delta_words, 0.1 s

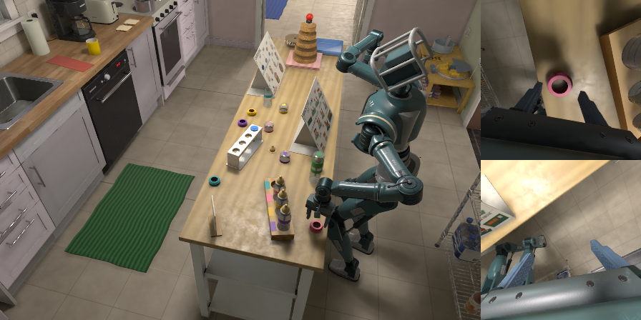R 741 1043 1927, 0 100 0, 56 0 83, 110. L 328 1243 983, 0 100 1, -82 0 57, 70. Base. Camera 1297, 0 67 74, 100 0 0

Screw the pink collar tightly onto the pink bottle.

R right 0 tipaway 0 L right 1 down 2 near 1 tipnear 1
